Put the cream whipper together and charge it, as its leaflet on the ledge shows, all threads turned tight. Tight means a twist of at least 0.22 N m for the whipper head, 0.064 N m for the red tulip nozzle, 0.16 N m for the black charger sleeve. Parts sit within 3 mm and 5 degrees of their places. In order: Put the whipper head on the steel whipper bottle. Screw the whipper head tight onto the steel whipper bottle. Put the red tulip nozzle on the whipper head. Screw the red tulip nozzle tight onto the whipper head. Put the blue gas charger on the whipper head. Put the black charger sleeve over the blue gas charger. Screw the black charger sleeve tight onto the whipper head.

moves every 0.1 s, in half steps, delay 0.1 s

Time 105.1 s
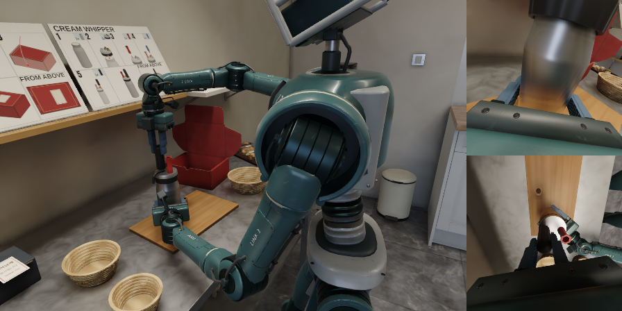C520 R434583483500600500586500449027e499529519 L437630486477511597597500523078e497613375

R500502500500528500500
hold
hold
R500502500500498500511
hold
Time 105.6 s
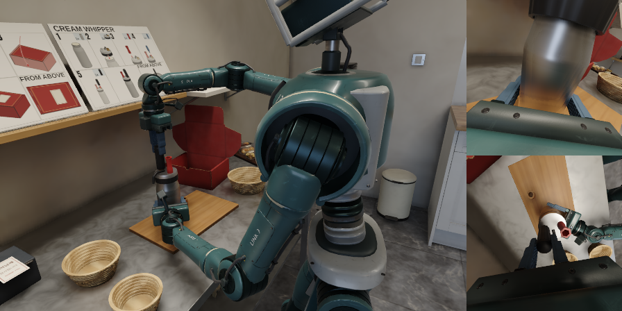C520 R434583483500600500573500431027e499529519 L437630486477511597597500523078e497613375

hold
hold
R501498498500492500500
R500498500500450500500
R500498500500406500500
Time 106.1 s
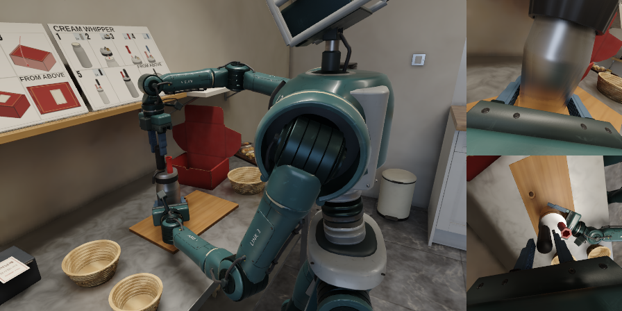C520 R434583483500600500577500437038e499529519 L437630486477511597597500523078e497613375

R502500501500384500500
R501500498500378500500
R501500498500378500500
R500500500500378500500
R502500501500378500500
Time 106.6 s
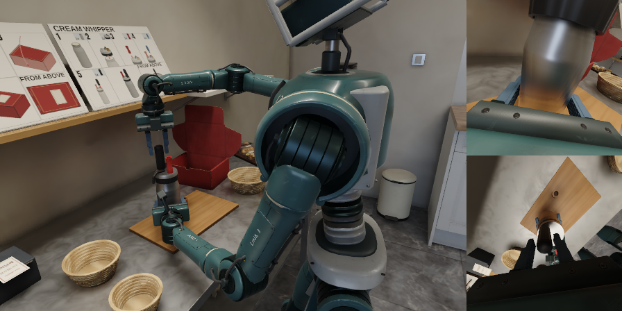C520 R434583483500600500593500537038e499531519 L437630486477511597597500523078e497613375

R502500501498380499500
R501498498498380499500
R500498500500378500500
R500500500500378500500
R500500500500380500500e500498500
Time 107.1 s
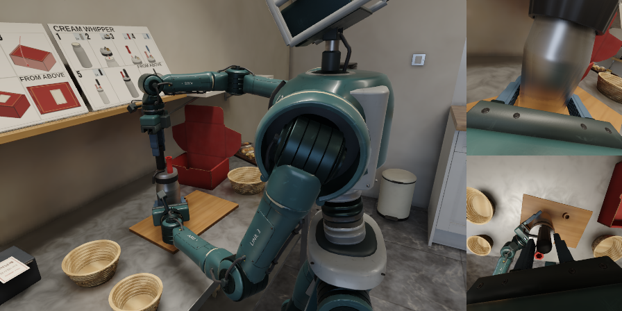C520 R434583483500600500507500600038e499533519 L437630486477511597597500523078e497613375

R501500498500378500500
R501498498500378500500
R500500500498378499500
R500500500498378499500
R500500500500378500500
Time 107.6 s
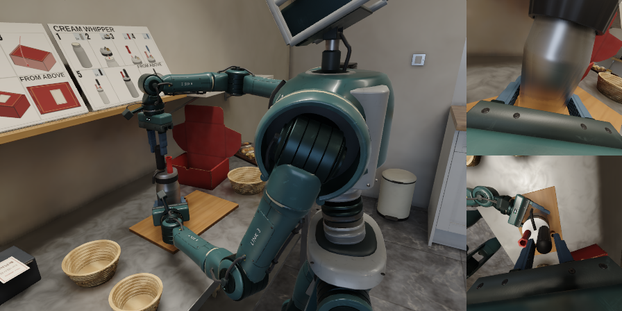C520 R434583483500600500414500551038e499533519 L437630486477511597597500523078e497613375

R500500500500380500500
R500500500500380500500
R501500498500378500500
R501498498500378500500
R502498501500378500500
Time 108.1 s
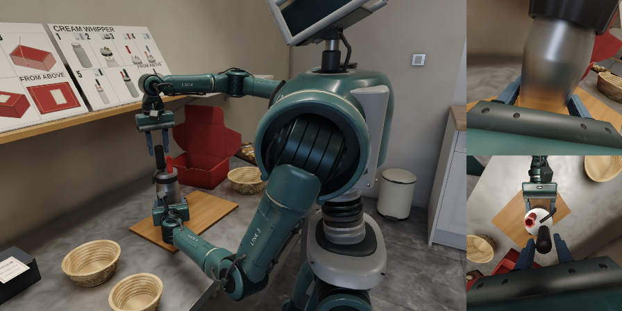C520 R434583483500600500416500445038e499535520 L437630486477511597597500523078e497613375

R502500501501378498500
R500500500501378498500
R499500497498380499500
R501500498498388499478
R502500501500428500500
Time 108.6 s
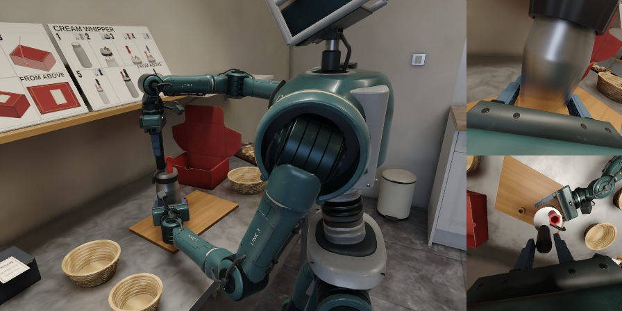C520 R434583483500600499512499401038e499536519 L437630486477511597597500523078e497613375

hold
R500500500500496500500
R500500500500508500500
R500500500502550501500
R500500500502594501500e502492501
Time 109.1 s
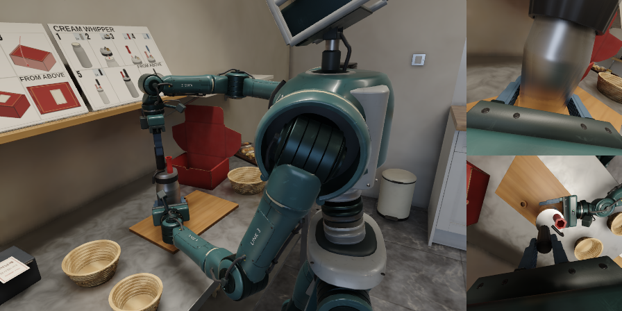C520 R434583483500600500527500404027e499536520 L437630486477511597597500523078e497613375

R500500500500616500500
R500500500500622500500
R500500500502622501500
R501500498502622501500
R500500500500622500500
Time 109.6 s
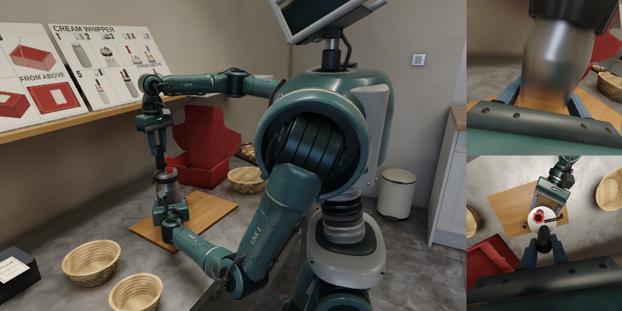C520 R434583483500600500429500430027e499535519 L437630486477511597597500523078e497612376

R500500500500622500500
R500500500500620500500e504492502
R501500498501620503500
R501500498501622503500
R500500500500622500500
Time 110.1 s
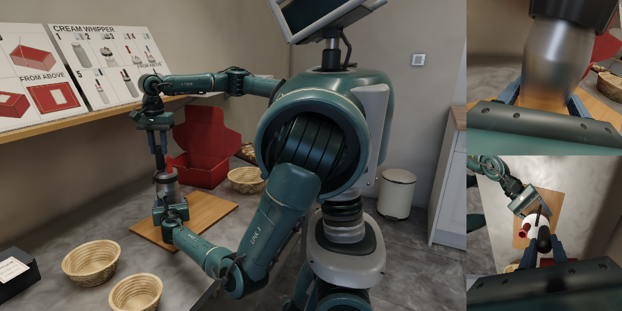C520 R434583483500600500406500533027e499534519 L437630486477511597597500523078e497612376

R500500500499622502500
R500500500501622503500
R500500500502622501500
R498500499502622501500e503492499
R500500500501622503500
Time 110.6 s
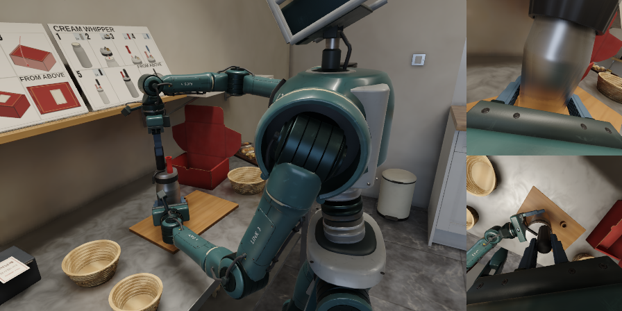C520 R434583483501600500488500599027e499533519 L437630486477511597597500523078e497612376

R500500500501622503500
R500502500502622501500
R498502499502622501500
R500502500502622501500
R500502500502622501500e501490498
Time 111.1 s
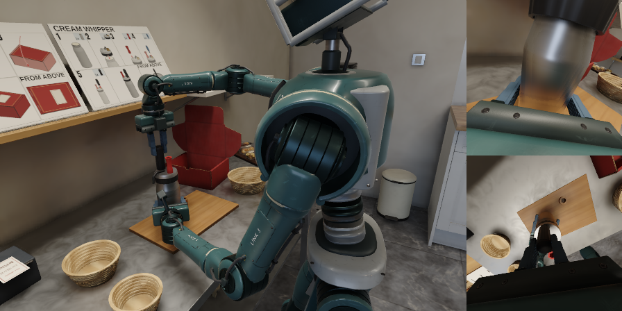C520 R434583483500600500584500554027e499532519 L437630486477511597597500523078e497613375

R500502500502622501500
R500502500502622501500
R500502500502622501500
R500502500502612501500
R500502500502572501500
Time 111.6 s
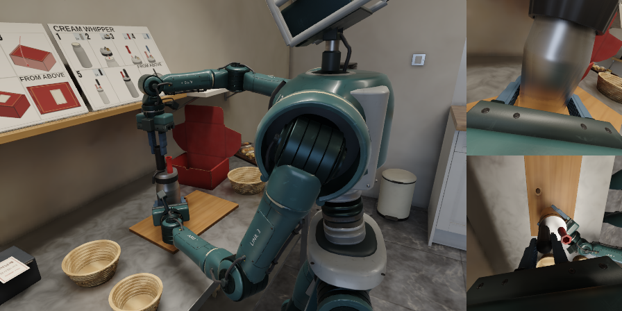C520 R434583483500600500586500449027e499530519 L437630486477511597597500523078e497613375

R500502500500528500500
hold
hold
R500502500502498501511
hold
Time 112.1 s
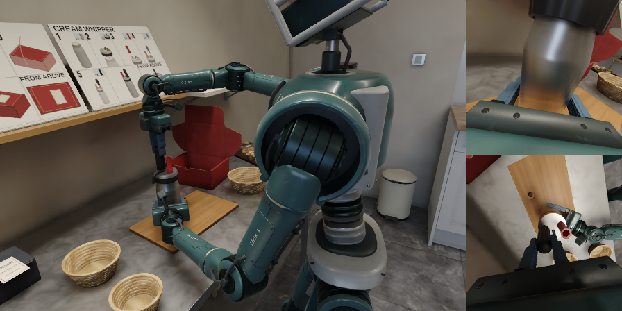C520 R434583483500600500573500431027e499530519 L437630486477511597597500523078e497613375

R500500500
hold
R501498498500492500500
R501498498498450499500
R500500500498406499500
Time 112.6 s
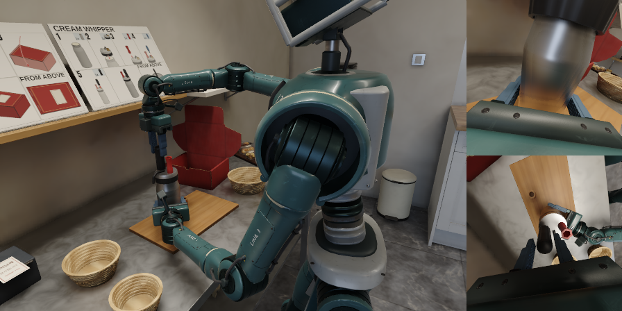C520 R434584483500600500577500436038e499530519 L437630486477511597597500523078e497613375

R502500501500384500500
R502500501500380500500
R500500500500378500500
R500500500500378500500
R501500498500378500500
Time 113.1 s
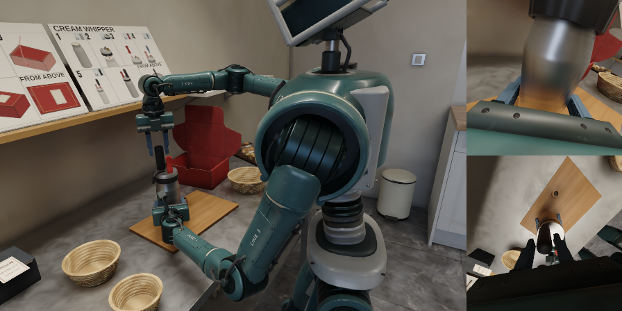C520 R434584483500600500593500537038e499531519 L437630486477511597597500523078e497613375

R501498498500378500500
R500498500500378500500e500498500
R500500500498380499500
R500500500498380499500
R500500500500378500500
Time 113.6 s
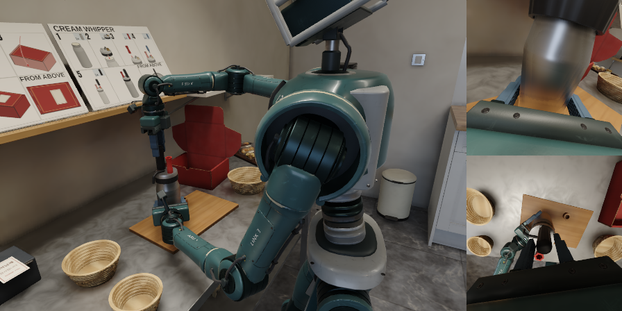C520 R434584483500600500508500600038e499532519 L437630486477511597597500523078e497613375

R500500500500378500500
R501500498500378500500
R501500498500378500500
R502498501500378500500
R502500501500378500500
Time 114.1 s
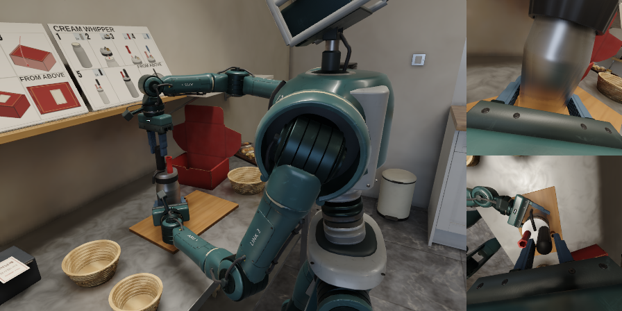C520 R434584483500600500414500551038e499534519 L437630486477511597597500523078e497613375

R500500500498380499500
R500500500499380497500
R501498498500378500500
R501500498500378500500
R500500500500380500500
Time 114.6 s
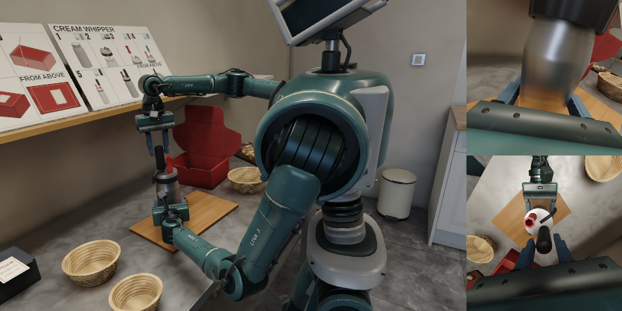C520 R434583483500600500416500445038e499535520 L437630486477511597597500523078e497613375

R500500500500378500500e500496500
R500498500500378500500
R500498500500378500500
R500500500500386500478
R500500500501428498500
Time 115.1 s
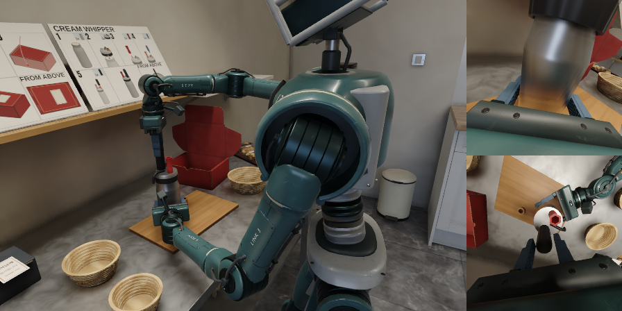C520 R434583483500600500512500401038e499535520 L437630486477511597597500523078e497613375

R502500501501474498500
R501500498500496500500
R502500501500508500500
R500500500500550500500
R500500500500596500500
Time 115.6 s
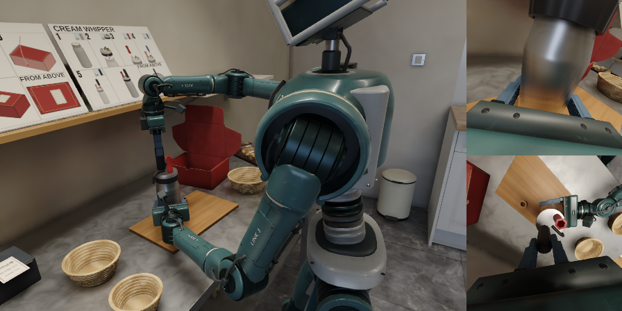C520 R434584483500600500527500404027e499535519 L437630486477511597597500523078e497613375

R501500498500618500500
R501500498500620500500
R501500498500620500500
R500500500499622502500
R500500500499622502500e502490501
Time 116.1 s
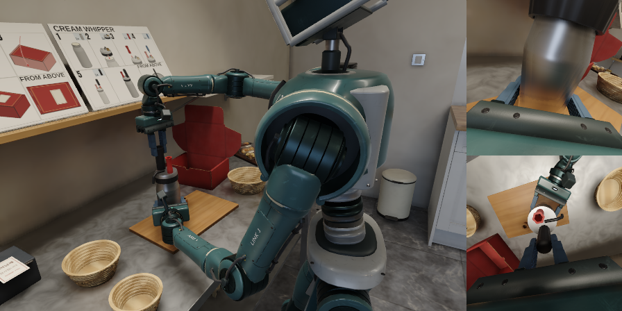C520 R434584483500600500429500430027e499535519 L437630486477511597597500523078e497613375

R501500498499622502500 Le502502501
R501500498501622503500
R501500498501622503500
R498500499499622502500
R498500499501622503500
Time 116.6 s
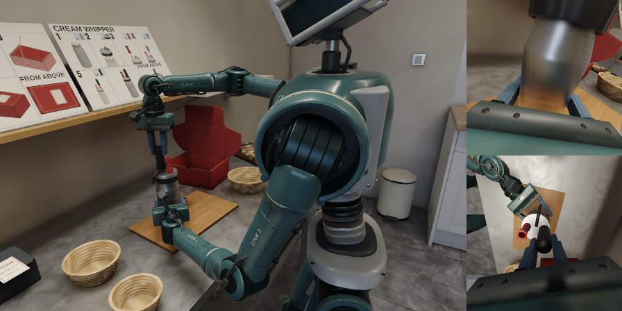C520 R434584483500600500406500533027e499533519 L437630486477510597597500523078e498613376

R498502499501622503500
R500502500501622503500
R499502502501622503500
R500502500502620501500
R500502500502622501500
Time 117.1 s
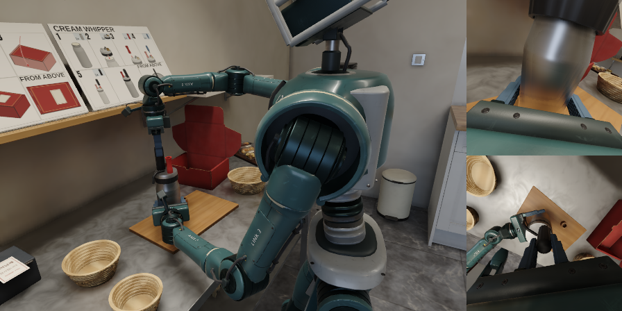C520 R434584483500600499489501599027e499533519 L437630486477511597597500523078e498613376

R500502500502622501500
R499502502502622501500
R499502502502622501500
R500502500502622501500
R500502500502622501500
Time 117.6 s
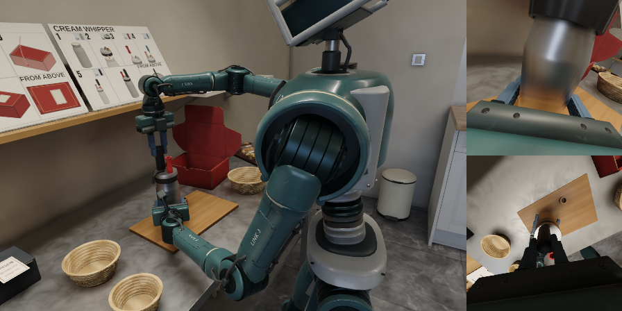C520 R434584483500600499584500554027e499532519 L437630486477511597597500523078e497613376

R500502500502622501500
R500502500502622501500e501488498
R500502500502622501500
R500502500500612500500
R500502500500572500500
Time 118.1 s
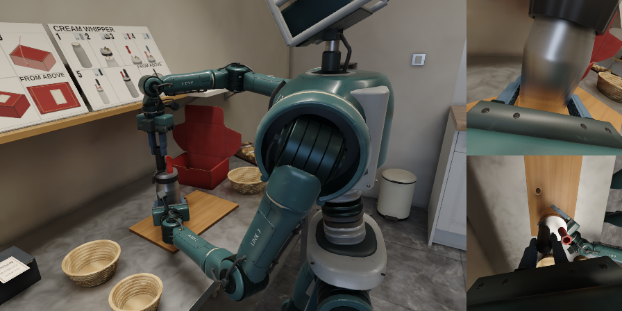C520 R434584483500600500586500449027e499530519 L437630486477511597597500523078e497613376

hold
R500502500500504500500
hold
R500502500500500500511
hold
hold
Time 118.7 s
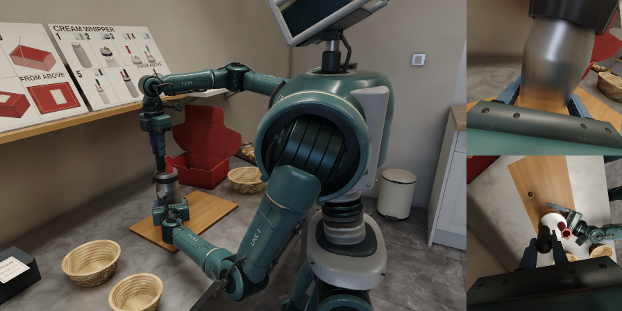C520 R434584483500600500572500431028e499530519 L437630486477511597597500523078e497613376

hold
R503498499500490500500
R503498499500452500500
R500498500500412500500
R500500500500390500500
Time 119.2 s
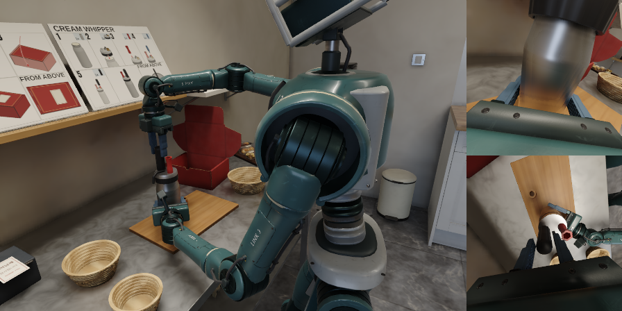C520 R434584483500600500582500442038e499530519 L437630486477511597597500523078e498613376

R500500500500386500500
R500500500500386500500
R500498500500386500500
R501498498500384500500
R501500498500384500500
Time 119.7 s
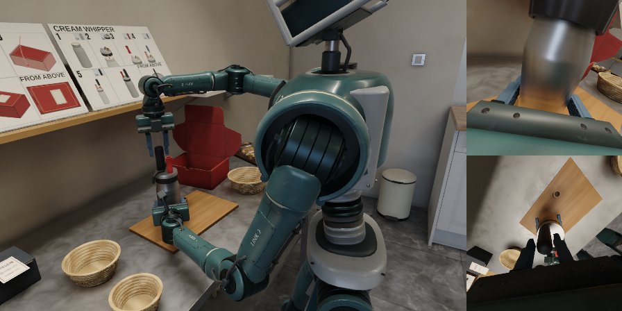C520 R434584483500600500592500540038e499532519 L437630486477511597597500523078e498613376

R500500500500386500500
R500500500500386500500
R500500500500386500500
R500500500500386500500
R502498501500386500500e498494499
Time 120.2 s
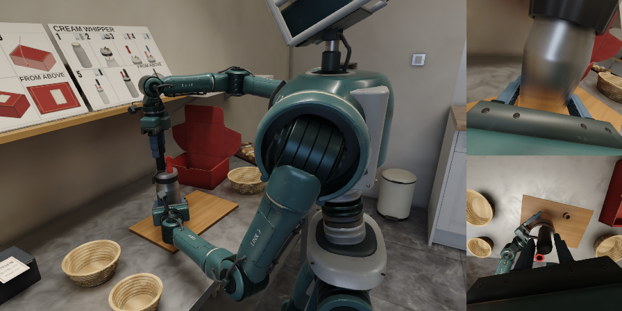C520 R434584483500600500511500599038e499534520 L437630486477511597597500523078e498613376

R502498501501392498478
R501498498500432500500
R501500498498474499500
R500500500
R500500500500508500500
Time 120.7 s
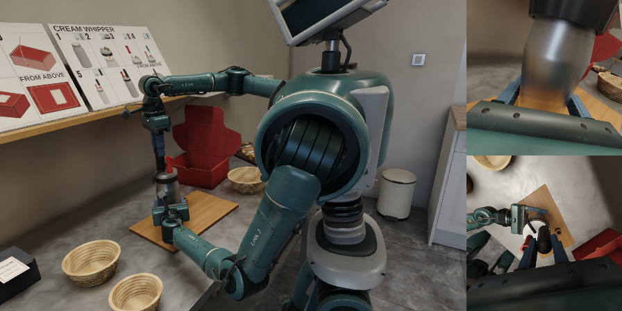C520 R434584483500600500442500581027e499533520 L437630486477511597597500523078e498613376

R501500498500548500500
R500500500500590500500
R500500500500610500500
R501500498500614500500
R501500498500614500500
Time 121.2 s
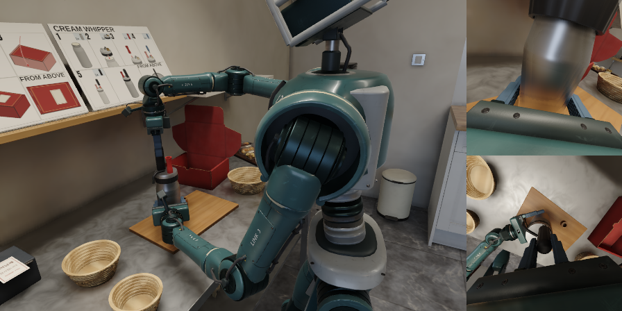C520 R434584483500600500492500600027e499533519 L437630486477511597597500523078e497613376

R500500500500614500500
R500500500500616500500
R500500500502616501500
R501500498501614503500
R500500500501610503500
